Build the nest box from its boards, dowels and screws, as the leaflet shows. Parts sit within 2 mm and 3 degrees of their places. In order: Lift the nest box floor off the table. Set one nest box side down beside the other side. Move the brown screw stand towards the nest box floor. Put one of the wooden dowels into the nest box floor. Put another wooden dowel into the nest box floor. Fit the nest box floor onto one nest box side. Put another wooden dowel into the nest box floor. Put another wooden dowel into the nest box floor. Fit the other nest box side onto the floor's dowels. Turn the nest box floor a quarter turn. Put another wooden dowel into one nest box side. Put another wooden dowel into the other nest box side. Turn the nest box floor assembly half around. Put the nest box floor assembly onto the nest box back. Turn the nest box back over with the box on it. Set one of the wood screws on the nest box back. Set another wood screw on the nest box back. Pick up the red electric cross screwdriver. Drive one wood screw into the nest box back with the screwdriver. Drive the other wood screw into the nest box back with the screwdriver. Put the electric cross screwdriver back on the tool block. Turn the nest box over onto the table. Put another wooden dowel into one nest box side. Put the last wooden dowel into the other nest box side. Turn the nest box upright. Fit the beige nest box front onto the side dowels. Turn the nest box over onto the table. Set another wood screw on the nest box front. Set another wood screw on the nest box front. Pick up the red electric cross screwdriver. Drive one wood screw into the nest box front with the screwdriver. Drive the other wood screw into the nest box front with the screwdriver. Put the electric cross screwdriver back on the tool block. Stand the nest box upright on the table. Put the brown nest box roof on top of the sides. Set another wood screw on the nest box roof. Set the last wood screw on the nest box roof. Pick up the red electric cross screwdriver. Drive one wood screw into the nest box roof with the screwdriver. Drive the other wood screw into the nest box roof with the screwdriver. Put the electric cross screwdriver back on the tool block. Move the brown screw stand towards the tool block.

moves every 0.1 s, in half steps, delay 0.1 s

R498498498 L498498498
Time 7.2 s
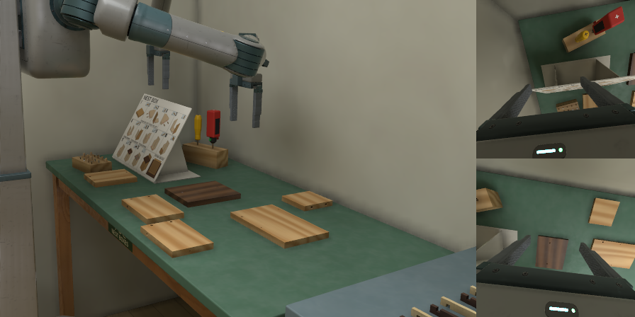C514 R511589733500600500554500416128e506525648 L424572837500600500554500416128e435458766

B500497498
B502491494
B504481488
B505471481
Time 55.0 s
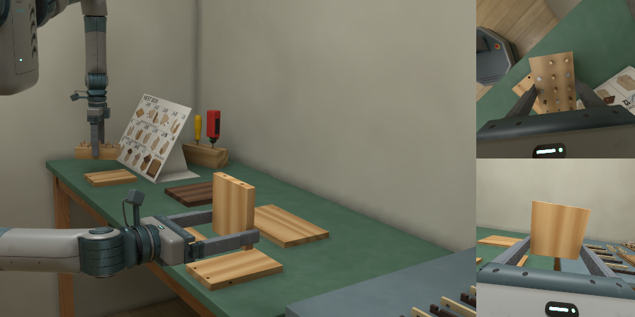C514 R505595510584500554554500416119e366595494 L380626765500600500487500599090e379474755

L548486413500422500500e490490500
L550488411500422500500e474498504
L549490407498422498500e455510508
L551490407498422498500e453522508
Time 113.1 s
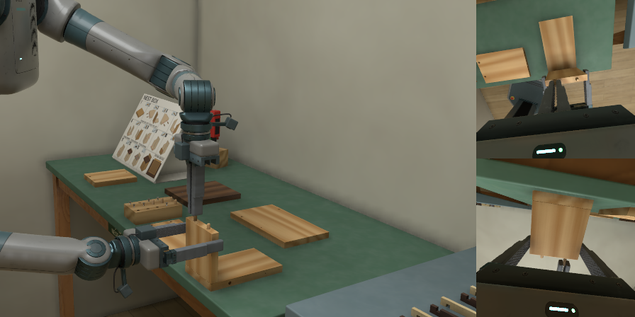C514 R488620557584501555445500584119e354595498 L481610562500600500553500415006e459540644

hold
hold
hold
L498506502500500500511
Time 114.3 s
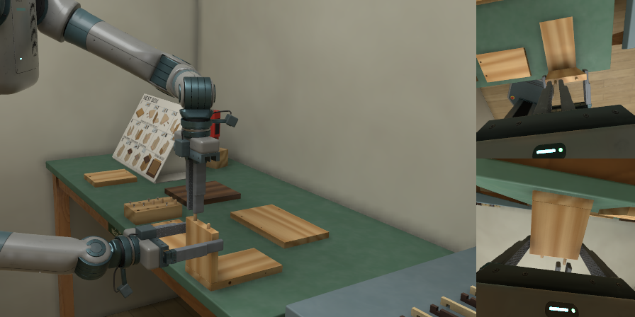C514 R488620557584501555445500584119e353595498 L481606562500600500554500416017e459539644

L498492502
hold
L498498500500500500483
hold
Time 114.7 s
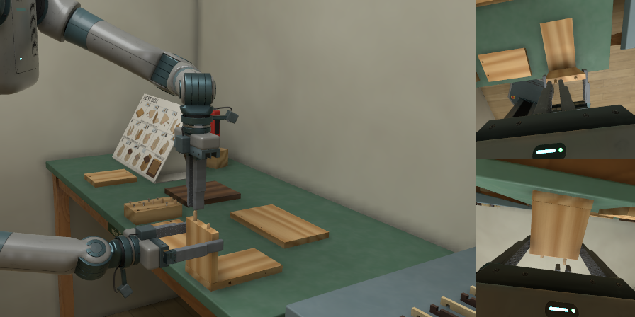C514 R488620557584501555445500584119e354595498 L481605562500600500554500416000e460539644

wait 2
L498500502
L498510502
L498522502
L497532503e496510499
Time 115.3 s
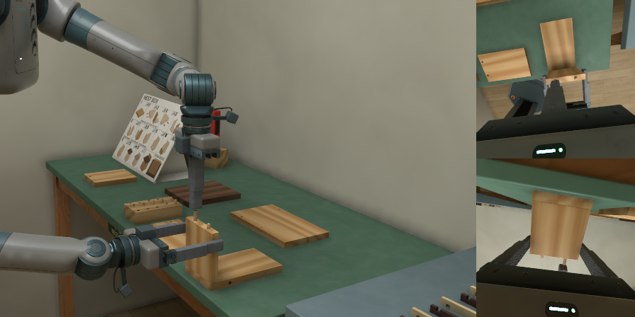C514 R488620557584501555445500584119e354595498 L481606562500600500554500416000e459539644

L497534503
L498542502
L498548502
L498544502
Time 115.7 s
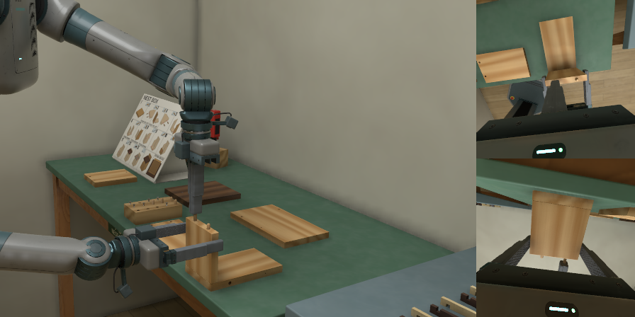C514 R488620557584501555445500584119e354595498 L481609562500600500554500416000e459540643

hold
hold
hold
L498508502
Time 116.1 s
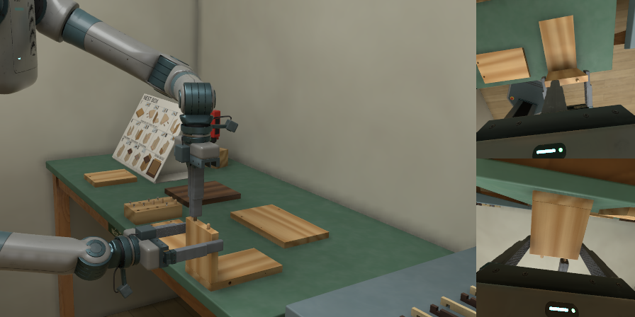C514 R488620557584501555445500584119e354595498 L481610562500600500554500416000e459540643

L498486502
L497476505
L497468505498504498500
L495468505498506498500
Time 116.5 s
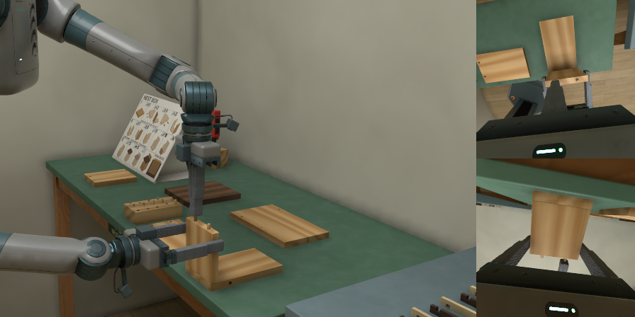C514 R489620557584501555445500584119e354595498 L481608562500600500553500415000e459540644

L495476505500508498525
L495484505500508500500
L497488505500508500540
L497490505500508500535
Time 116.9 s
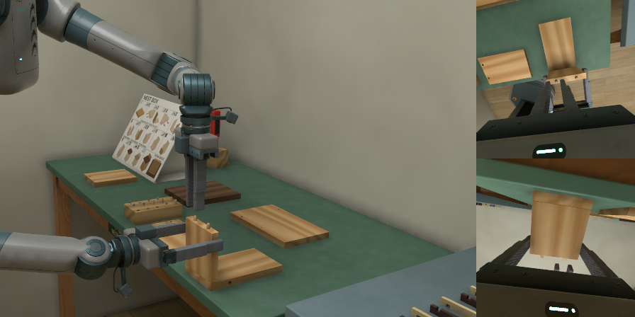C514 R488620557584501555445500584119e353595498 L481605562500600500550500413055e460538645

L496488509500510500540
L492486520500520500500
L487484534500532500538
L480488556500550500500e509482557
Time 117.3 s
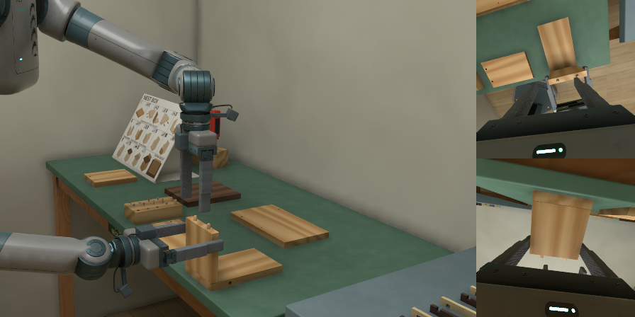C514 R488620557584501555445500584119e353595498 L481604564500600500543500410110e460537646

L476498575500562500500
L469510593500572500500
R498492502 L466522604500576500500
R498470502 L463532609500580500500
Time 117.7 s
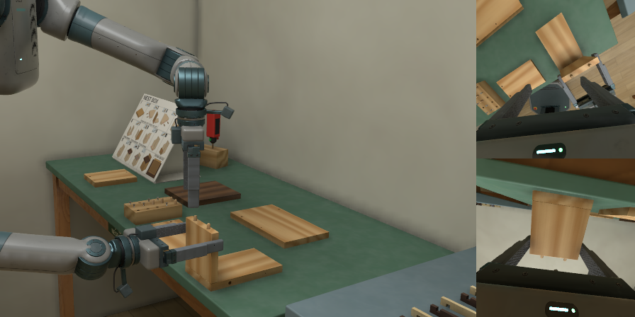C514 R488620557584501555445500584119e353595498 L476604578501600500505500400128e461535662

R498442500497500497500 L463542613500580502500
R499424496482500485500 L463550611500580502500e478498603
R499422488465500473500 L463558611502580502500e473498600
R502430483446498461500 L463566609502580500500e470500595
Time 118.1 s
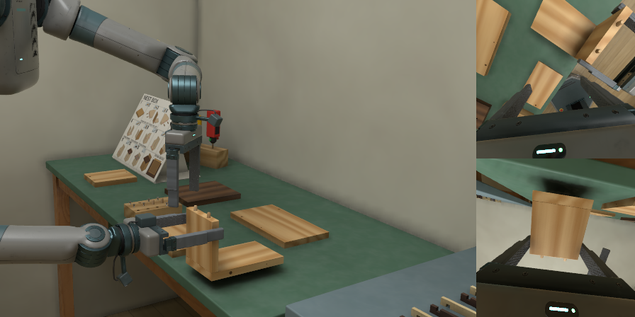C514 R489611557584502554446510584119e354592490 L471612595500600500461500408128e457535679

R503440477435498455500 L466572604500578500500e466504587
R505450474428500450500 L469580591500576500500e467508573
R506456472425500449500 L474582577500570500500
R506464472423500449500 L479580554500556500500
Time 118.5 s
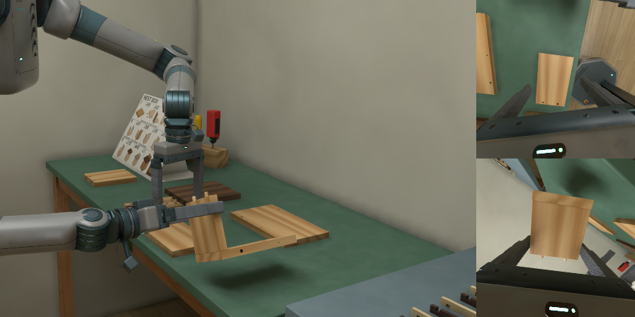C514 R489603553584501554454553571119e354590485 L466625610500600499426500433128e452536692

R507470468423500449500 L487570534500538500500
R507474466425500449500e500500498 L493546516500520500500
R509478465425500449500e496506509
R510480463425500449500e496508517
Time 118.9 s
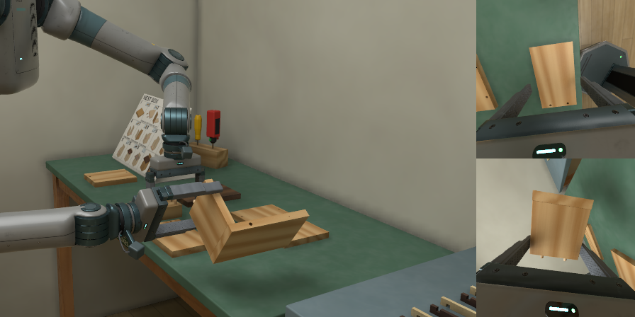C514 R491599547585501553474588540119e354589483 L465634615500600499416500446128e450539694

R512484461424500451500e496512528 L498500500
R515486456424500451500
R516488453423502449500
R518488451423502449500
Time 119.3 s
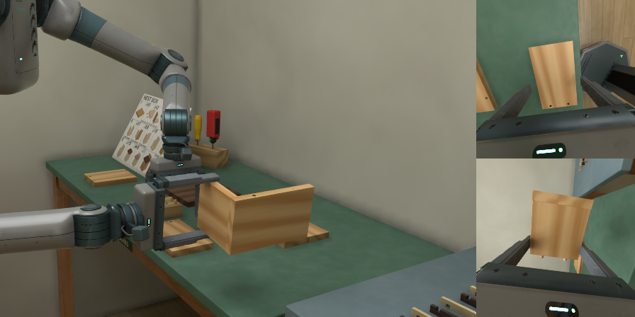C514 R494597540584500553500600499119e353591488 L465634615500600499416500446128e449539694

R520490451423502449500
R521490446421502450500
R522490444421502450500
R524488441423502449500
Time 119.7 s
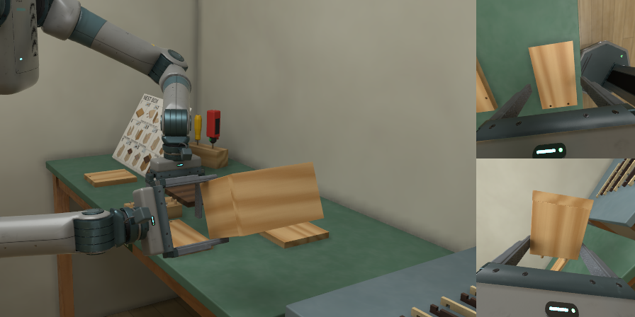C514 R497596533585500553524589462119e354593492 L465634615500600499416500446128e450539694

R526490441423502449500e530506506
R525490439423502449500e533506503
R527490437423502449500e537504500
R527492437424502451500e540504503
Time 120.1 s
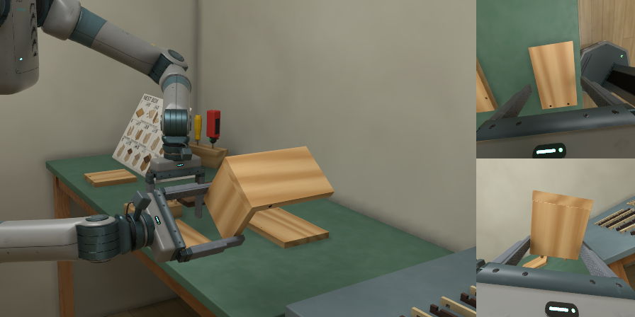C514 R501595522584499554547550427119e360594494 L465634615500600499416500446128e450539694

R527492437428502452500
R523500446438504459500
R519504457449502466500
R511504475469502478500
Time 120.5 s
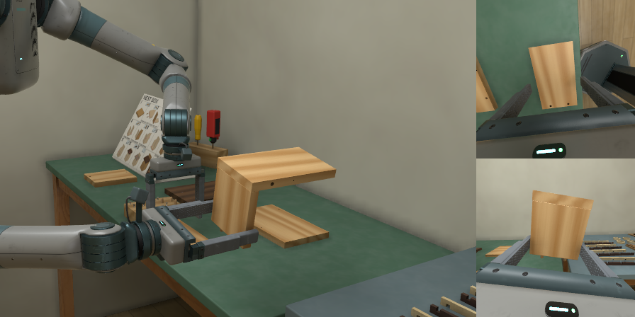C514 R505594513584499554553512416119e364594494 L465634615500600500416500446128e450539694

R505500487
hold
hold
hold
L498518500502502500500
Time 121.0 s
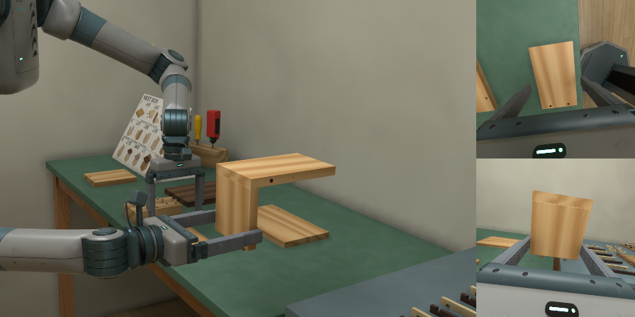C514 R507595511585499553553500415119e367595495 L465634615500600500416500446128e449539694

L500538498
L500550498
L500552500
L498548500
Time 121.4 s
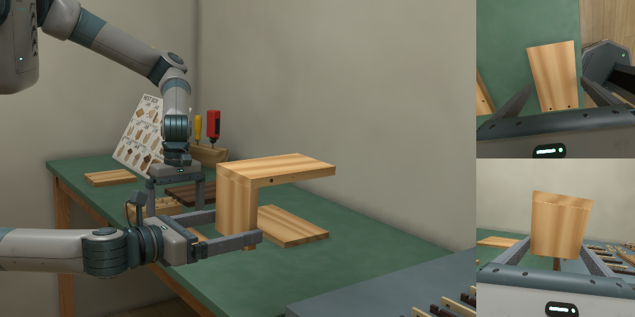C514 R507595510585499553553500415119e367595495 L465640614500600501415500447128e449543691

L498542500
L496528501
hold
hold
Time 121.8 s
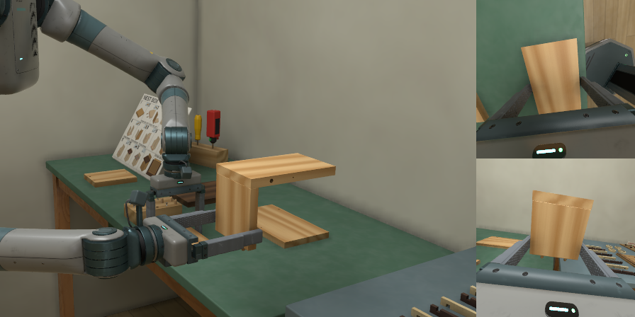C514 R507595511585499553553500415119e367595495 L465646614500600501415500447128e447546690

hold
L498498502500500500460
L498498502500500500460
L498498500500500500460
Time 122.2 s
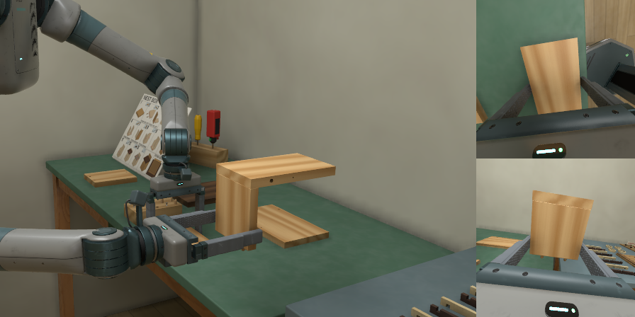C514 R507595510585499553553500415119e367595495 L465647614500600501415500447119e447546690

L498498500500500500490
L498498500500500500490
L498498500500500500490
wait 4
L498472502e510482506
L498444500500498500500e515468511
L503422497500490500500e518458515
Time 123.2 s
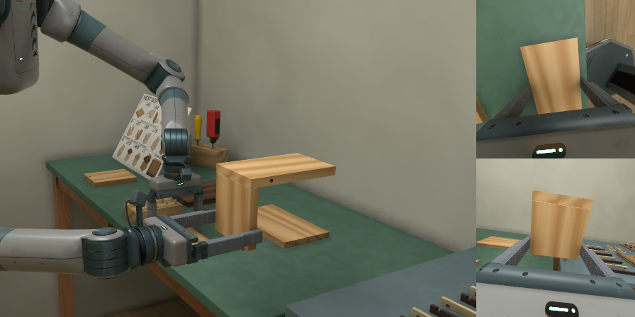C514 R507595511585499553553500415119e367595494 L465645614500600501415500447120e448544691

L508416490500478500500e517464504
L522422471500458500500e519476485
L539434453500442500500e522488462
L557450432500430500500e525500437
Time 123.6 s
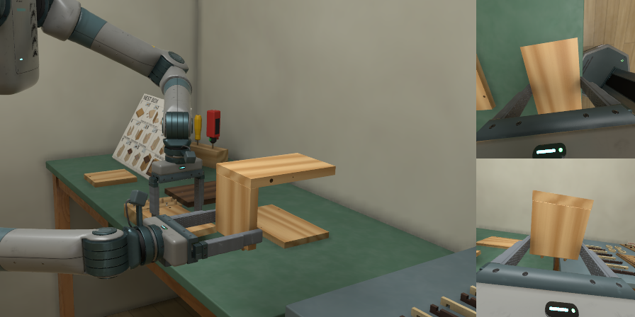C514 R507595511585499553553500415119e367595494 L466634613500600500421500438120e450540691

L569464421500424500500e525506421
L573476412500424498500e525512408
L576484409500424498500e521516401
L576492409500424498500e517516394
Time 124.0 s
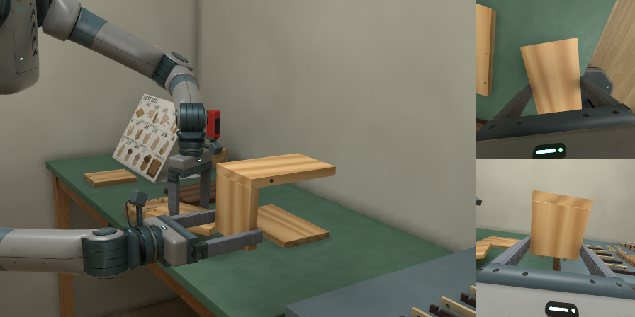C514 R507596510585499553553500415119e367595494 L478627599499600501457500410120e455541676

L578500409500422498500e514516386
L578508409500422498500e508516379
L576518409500422498500e501514377
L573526414500424498500
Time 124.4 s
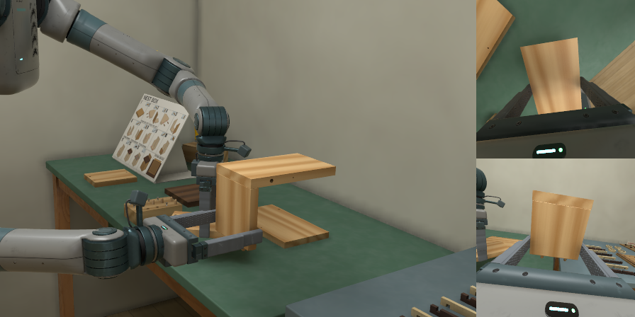C514 R507595510585499553553500415119e366595494 L491628584499600501499501400120e457544657

L569534421499424496500
L556544436499430496500
L541552452499440496500
L525554472499458496500
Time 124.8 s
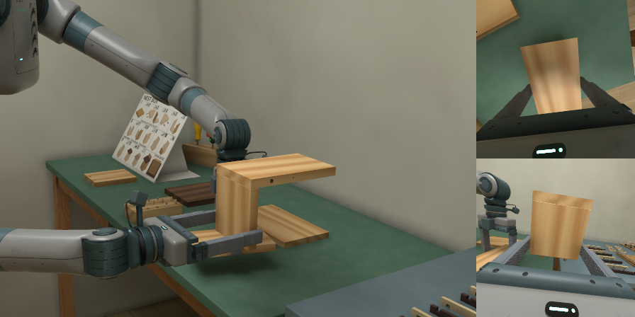C514 R507596510585499553553500415119e366595494 L501633572499600501536501407120e456545641

L513552487499474496500
L503552497
L500548502
L498534502
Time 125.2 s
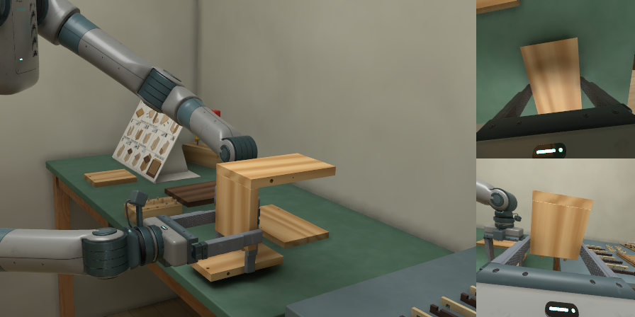C514 R507595510585499553553500415119e366595495 L505643568500600500554500416120e452550630

hold
hold
hold
hold
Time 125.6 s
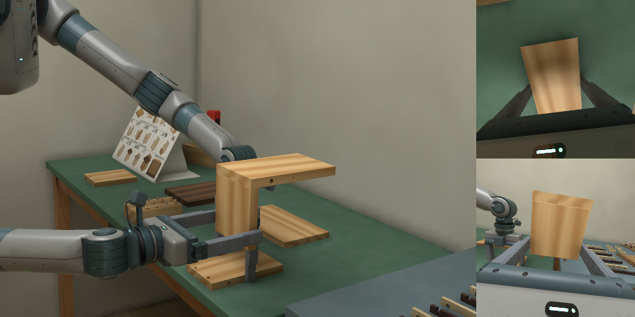C514 R507595510585499553553500415119e366595494 L505647568500600500554500416120e451550628

L496498501500500500510
hold
hold
hold
L498484502
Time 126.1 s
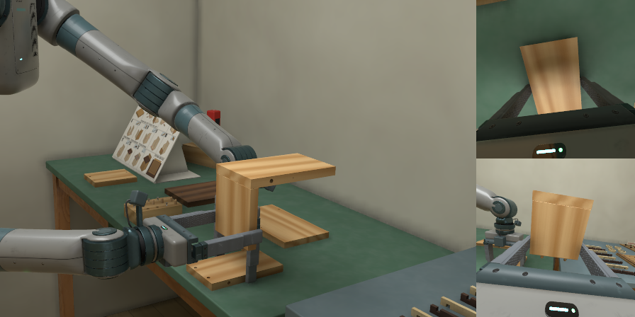C514 R507595510585499553553500415119e366595495 L505647568500600500554500416128e451550628

L498460502
L497430503e524474536
L493408504e531464546
L483388506
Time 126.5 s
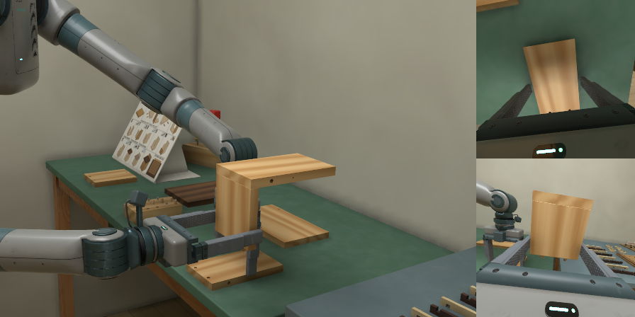C514 R507596510585499553553500415119e366595495 L505640568500600500554500416128e452549630

L468372505
L456360506500500500486
L450352507e531448555
R494488511 L444350508500500500470e529444549
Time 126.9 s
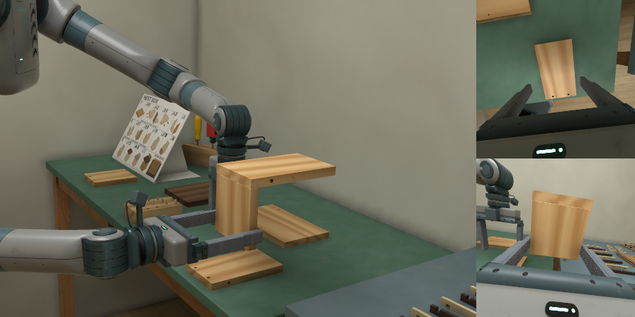C514 R507595510585499553553500415119e366595494 L499617569501600500554499416114e459541644

R488474527 L440352507e527442539
R477476554 L436354506500500502484
R466492585 L434356508
R457518610 L430360507500500502485e520442518
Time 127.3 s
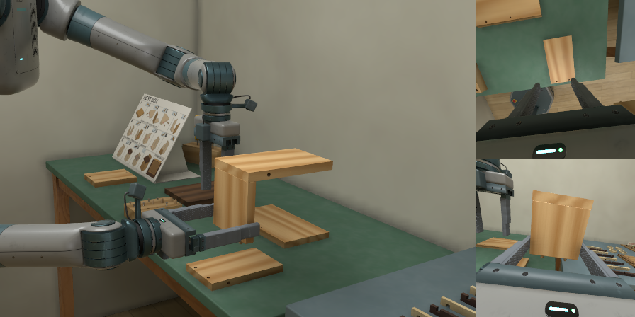C514 R504593517585499553553500415119e363595496 L490594569501600500554499416080e463532650

R451542621 L430364509e526418517
R452558623 L432390509500500502460e524416517
R453572619502498498500 L440430507500500502460e520424516
R456580614 L452466505500500502465e512448510
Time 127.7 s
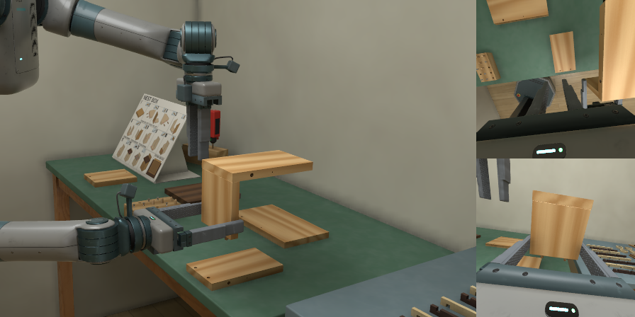C514 R497602536585499553553500415119e355598511 L480576571501600500554499416025e466519654

R457590610
R461596601 L486496503500500502500
R464600588
R472596568 L501510496
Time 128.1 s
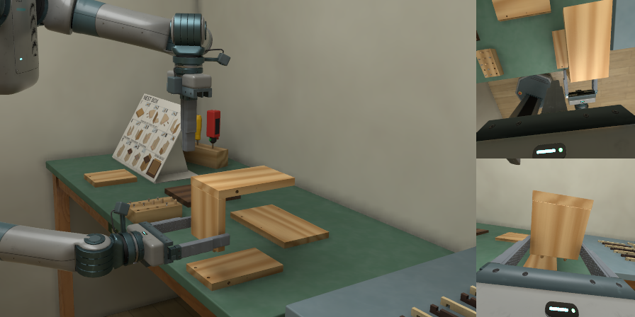C514 R491618553584498554554500416119e351600528 L476574571501600500554500416000e467516655

R481584545 L510530481
R489562523 L519550465
L525564456
R497512503 L528568451
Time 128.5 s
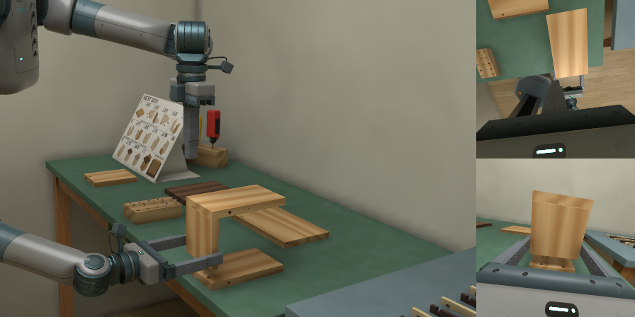C514 R488630558584498554554500416119e353600535 L479581567500600500554500416000e467519650

R498500502 L528572453
L527570455
L525566457
L519552467
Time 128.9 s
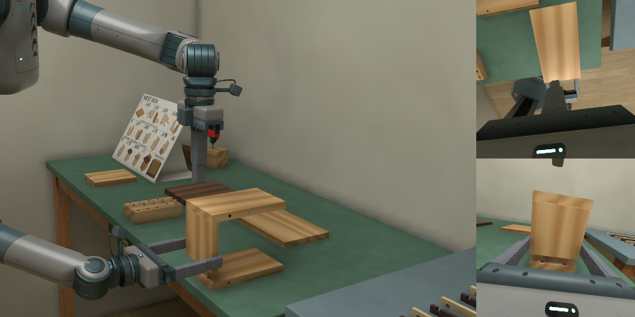C514 R488630558584499554554500416119e353600535 L483591560499600500554501416000e465523643

L512530479
hold
hold
hold
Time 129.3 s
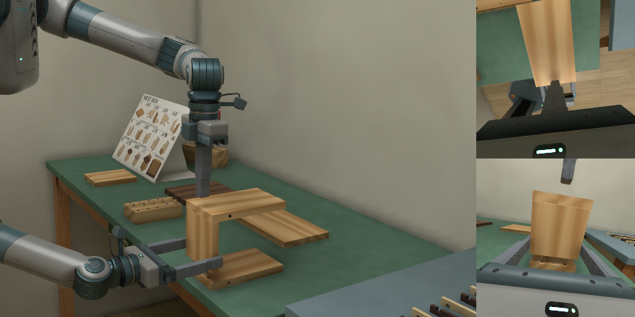C514 R488630558584499554554500416119e353600535 L486597556500600500554500416000e464527638

L498498502
R498498500 L498500502
R500506500 L498508502
R500514500500500500500 L498518502
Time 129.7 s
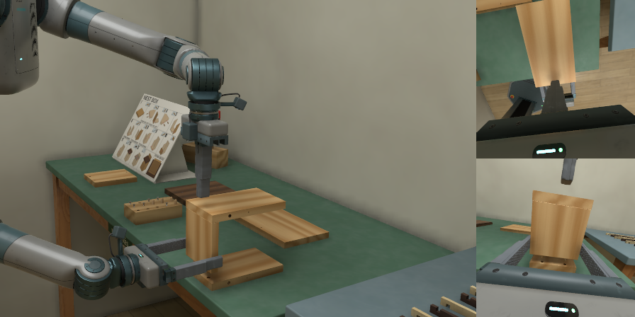C514 R488631558584499554554500416119e353600535 L486597556500600500554500416000e464527638

R500518500 L498526502e498508498
R500516500 L498528502
R498514500 L498520502
R498512500
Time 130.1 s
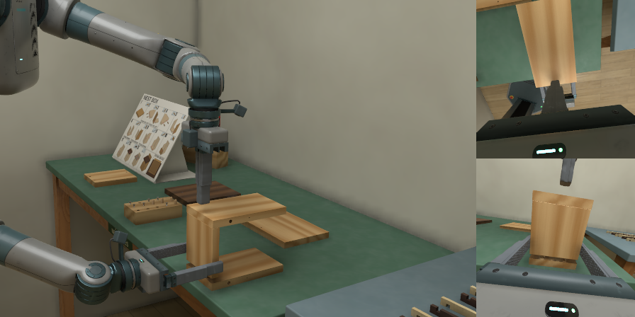C514 R489634558584499554554501416119e355601535 L486602556500600500554500416000e463528638

R498508500 L496502501
R498508500500502500500
hold
hold
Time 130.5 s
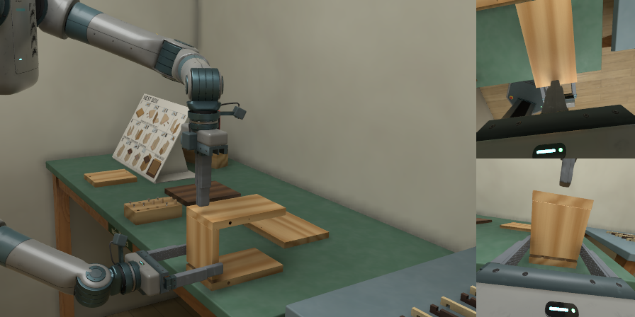C514 R489634558584499554554500416119e355601536 L486602556500600500554500416000e463529638

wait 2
L498514502
L498530502
L498542502
L500540500
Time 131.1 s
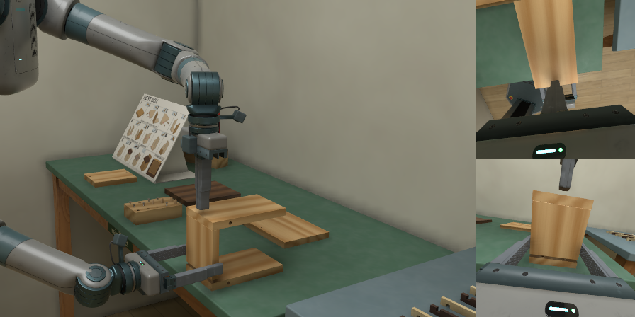C514 R489634558584499554554500416119e355601536 L486606556500600500554500416000e462531637

R498508500 L500536500
R498508502 L500536500
L498544502
R498504502 L500550502
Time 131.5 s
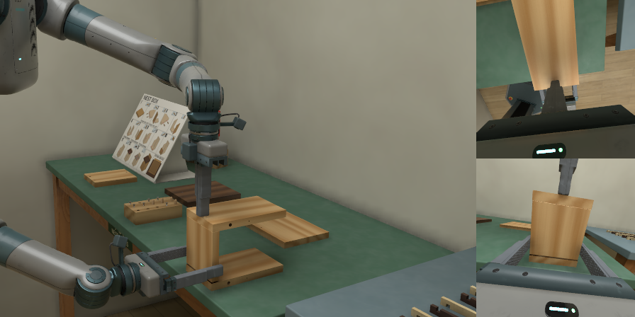C514 R489635558584499554554501416119e356601536 L486608556500600500554500416000e462532637

L500550500
hold
hold
hold
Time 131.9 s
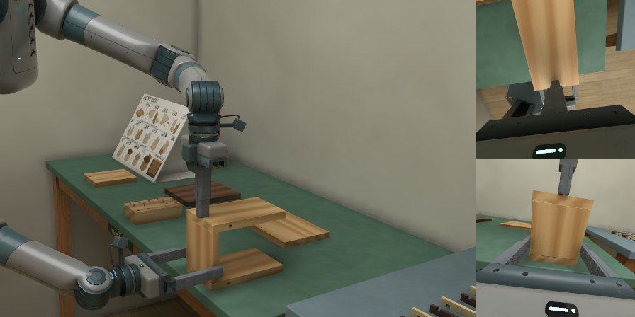C514 R489636558584499554554500416119e357601536 L486609556500600500554500416000e461533636

L500522500
L498496502
L497472505e507484515
L494448511e513470522
L483436536e517466548
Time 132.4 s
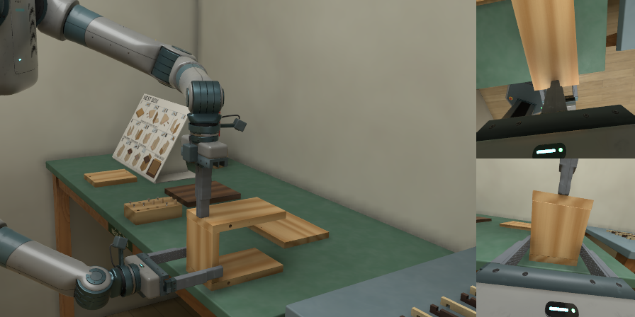C514 R489636558585499553553500415119e356601536 L486608556500600500554500416000e462531638

L470442566500500500511e513476577
L455464602e506492611
L447482629500500500513e497502636
L440498646e488508650
